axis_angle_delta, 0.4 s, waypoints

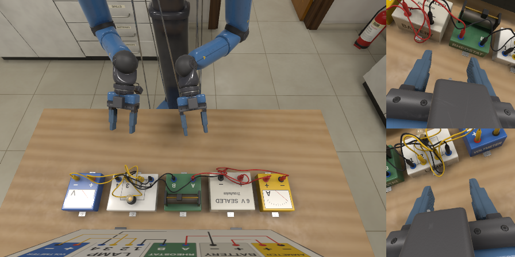R 413 -140 957, 72 -12 -69, -17 -99 0, 60. L 419 118 955, 80 16 -58, 19 -98 0, 60. Base. Camera 754 112 1577, -48 0 -88, -1 100 0

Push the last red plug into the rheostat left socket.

done
